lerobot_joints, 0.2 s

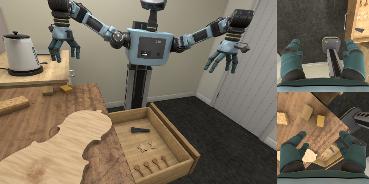R joints 33 123 -26 104 -61 93 42, 321 -506 1083, 0 0 -100, -72 69 0, 82, tips 19 -49 131, 19 49 131, -19 49 131, -19 -49 131. L joints 131 34 -119 77 -57 94 -54, 522 210 1110, 0 0 -100, 0 -100 0, 112, tips 19 66 131, 19 -66 131, -19 -66 131, -19 66 131. Torso joints 655. Camera 1037 -364 1279, -84 28 -47, 26 96 11
{"right_j1.pos": 32.8, "right_j2.pos": 122.9, "right_j3.pos": -26.4, "right_j4.pos": 104.2, "right_j5.pos": -60.9, "right_j6.pos": 92.9, "right_j7.pos": 42.2, "right_grip.pos": 73, "right_thumb_x.pos": 18.6, "right_thumb_y.pos": -49.4, "right_thumb_z.pos": 131.3, "right_index_x.pos": 18.6, "right_index_y.pos": 48.9, "right_index_z.pos": 131.2, "right_middle_x.pos": -18.6, "right_middle_y.pos": 48.9, "right_middle_z.pos": 131.2, "right_ring_x.pos": -18.6, "right_ring_y.pos": -48.8, "right_ring_z.pos": 131.2, "left_j1.pos": 131.0, "left_j2.pos": 33.8, "left_j3.pos": -118.9, "left_j4.pos": 77.0, "left_j5.pos": -57.1, "left_j6.pos": 94.3, "left_j7.pos": -54.3, "left_grip.pos": 100, "left_thumb_x.pos": 18.6, "left_thumb_y.pos": 66.1, "left_thumb_z.pos": 131.0, "left_index_x.pos": 18.6, "left_index_y.pos": -66.1, "left_index_z.pos": 131.0, "left_middle_x.pos": -18.6, "left_middle_y.pos": -66.1, "left_middle_z.pos": 131.0, "left_ring_x.pos": -18.6, "left_ring_y.pos": 66.1, "left_ring_z.pos": 131.0, "t1.pos": 655.4}

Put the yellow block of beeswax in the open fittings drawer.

{"right_j1.pos": 35.0, "right_j2.pos": 121.3, "right_j3.pos": -29.4, "right_j4.pos": 105.2, "right_j5.pos": -63.1, "right_j6.pos": 92.2, "right_j7.pos": 31.5, "right_grip.pos": 74, "right_thumb_x.pos": 18.6, "right_thumb_y.pos": -49.8, "right_thumb_z.pos": 131.5, "right_index_x.pos": 18.6, "right_index_y.pos": 49.2, "right_index_z.pos": 131.1, "right_middle_x.pos": -18.6, "right_middle_y.pos": 49.2, "right_middle_z.pos": 131.1, "right_ring_x.pos": -18.6, "right_ring_y.pos": -49.2, "right_ring_z.pos": 131.1, "left_j1.pos": 131.0, "left_j2.pos": 33.7, "left_j3.pos": -118.9, "left_j4.pos": 76.6, "left_j5.pos": -57.1, "left_j6.pos": 94.7, "left_j7.pos": -54.5, "left_grip.pos": 100, "left_thumb_x.pos": 18.6, "left_thumb_y.pos": 66.1, "left_thumb_z.pos": 131.0, "left_index_x.pos": 18.6, "left_index_y.pos": -66.1, "left_index_z.pos": 131.0, "left_middle_x.pos": -18.6, "left_middle_y.pos": -66.1, "left_middle_z.pos": 131.0, "left_ring_x.pos": -18.6, "left_ring_y.pos": 66.1, "left_ring_z.pos": 131.0, "t1.pos": 655.4}
